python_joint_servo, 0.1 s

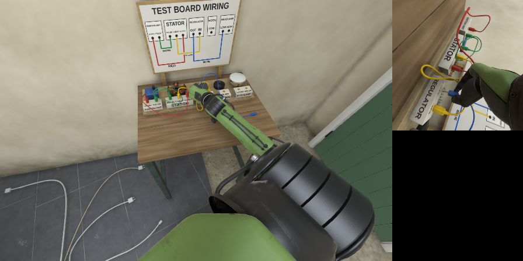R joints 3 39 97 -30 -37, 588 -460 87, 57 -75 -33, 80 60 1, 1, tips 15 34 125, 17 56 126, 7 44 64, -10 43 57. Torso joints 637. Base. Camera 107 -46 613, 46 -37 -81, -63 -78 0
arm.servo_j([0.047, 0.678, 1.691, -0.517, -0.649])
arm.gripper.move(0.001)
arm.move_thumb(0.015, 0.034, 0.125)
arm.move_index(0.017, 0.056, 0.126)
arm.move_middle(0.007, 0.044, 0.064)
arm.move_ring(-0.010, 0.043, 0.057)
torso.move(0.637)
base.move(0.000, 0.000, 0.000)

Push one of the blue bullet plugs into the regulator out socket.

arm.servo_j([0.041, 0.680, 1.688, -0.502, -0.638])
arm.gripper.move(0.000)
arm.move_thumb(0.015, 0.042, 0.122)
arm.move_index(0.018, 0.047, 0.123)
